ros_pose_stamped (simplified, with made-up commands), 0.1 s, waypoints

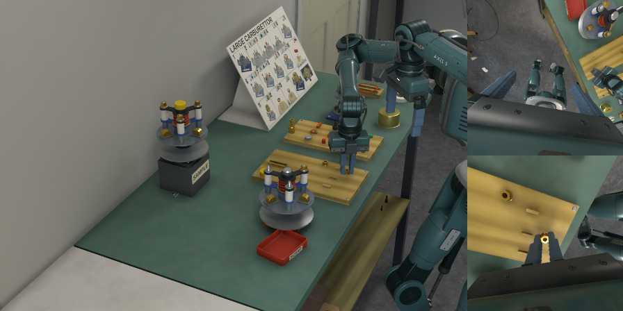R 308 -234 51, -1 0 -100, -97 24 1, 14. L 340 93 393, 0 0 -100, 0 -100 0, 110. Base. Camera 1136 1393 1198, -24 -82 -52, -96 29 -2
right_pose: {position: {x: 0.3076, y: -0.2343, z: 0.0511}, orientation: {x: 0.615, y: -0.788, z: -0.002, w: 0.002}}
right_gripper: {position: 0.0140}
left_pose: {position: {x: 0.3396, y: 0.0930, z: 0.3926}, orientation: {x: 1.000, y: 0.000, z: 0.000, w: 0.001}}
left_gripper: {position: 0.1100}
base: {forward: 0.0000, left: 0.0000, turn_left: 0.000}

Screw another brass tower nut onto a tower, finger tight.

right_pose: {position: {x: 0.3588, y: -0.2218, z: 0.0908}, orientation: {x: 0.746, y: -0.666, z: -0.001, w: 0.003}}
right_gripper: {position: 0.0080}
left_pose: {position: {x: 0.3400, y: 0.0932, z: 0.3924}, orientation: {x: 1.000, y: 0.000, z: 0.000, w: 0.001}}
base: {forward: -0.0006, left: -0.0002, turn_left: 0.000}
